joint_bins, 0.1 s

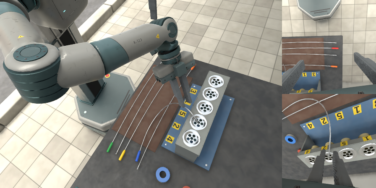R joints 97 34 -108 101 62 -83 108, 719 -245 184, 42 -30 -86, 59 81 0, 19. L joints 101 25 -83 110 104 -97 87, 521 60 334, 0 0 -100, 0 100 0, 128. Torso joints 747. Camera 759 -569 755, -30 45 -84, 91 38 -12

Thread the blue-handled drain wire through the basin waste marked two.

131 132 126 143 122 127 129 99 128 128 128 128 128 128 128 255 128
